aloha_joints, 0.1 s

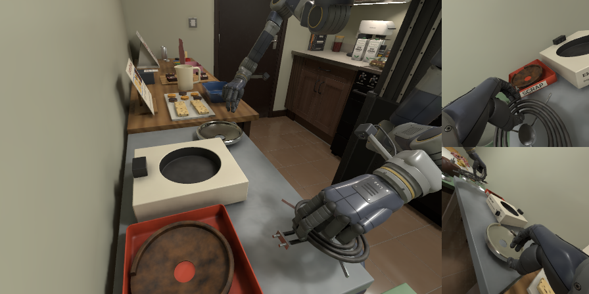R joints 90 95 -145 99 27 38 34, 364 -319 83, 30 30 -90, 64 63 43, 20, tips 15 29 125, 23 65 126, 6 64 126, -10 40 66, -21 40 59. L joints 91 -13 -53 117 30 -69 -36, 447 284 97, 33 -14 -93, -94 -8 -32, 32, tips 15 -24 124, 23 -71 125, 6 -71 125, -10 -43 56, -22 -42 51. Torso joints 644. Base. Camera 684 459 417, -28 -80 -53, -95 32 2
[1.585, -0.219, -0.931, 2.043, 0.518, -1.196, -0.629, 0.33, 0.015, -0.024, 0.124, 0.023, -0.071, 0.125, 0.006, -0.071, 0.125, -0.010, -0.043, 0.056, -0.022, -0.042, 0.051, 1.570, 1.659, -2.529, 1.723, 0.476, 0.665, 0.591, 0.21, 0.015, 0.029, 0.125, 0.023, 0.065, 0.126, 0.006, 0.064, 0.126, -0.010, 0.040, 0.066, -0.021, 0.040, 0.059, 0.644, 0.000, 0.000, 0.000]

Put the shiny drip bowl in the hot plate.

[1.585, -0.218, -0.931, 2.045, 0.517, -1.200, -0.625, 0.18, 0.018, -0.055, 0.112, 0.022, -0.055, 0.121, 0.006, -0.057, 0.121, -0.010, -0.042, 0.056, -0.021, -0.042, 0.051, 1.568, 1.651, -2.532, 1.717, 0.475, 0.662, 0.586, 0.21, 0.015, 0.029, 0.125, 0.023, 0.065, 0.126, 0.006, 0.065, 0.126, -0.010, 0.040, 0.066, -0.021, 0.040, 0.059, 0.644, 0.000, 0.000, 0.000]
